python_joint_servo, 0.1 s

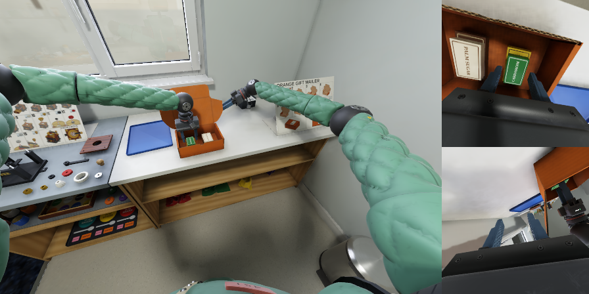R joints 81 31 -86 64 140 -64 -65, 983 -69 907, -8 85 -52, -98 3 20, 50. L joints 104 35 -117 104 96 -69 78, 772 125 835, 1 0 -100, -24 97 0, 56. Torso joints 582. Base. Camera 150 -5 1346, 73 -4 -68, -6 -100 0
right.servo_j([1.421, 0.535, -1.497, 1.113, 2.444, -1.125, -1.135])
right.gripper.move(0.050)
left.servo_j([1.817, 0.619, -2.047, 1.807, 1.680, -1.198, 1.368])
left.gripper.move(0.056)
torso.move(0.582)
base.move(0.000, 0.000, 0.000)

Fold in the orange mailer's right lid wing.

right.servo_j([1.418, 0.516, -1.499, 1.074, 2.465, -1.163, -1.114])
left.servo_j([1.863, 0.663, -2.027, 1.851, 1.689, -1.207, 1.201])
left.gripper.move(0.063)
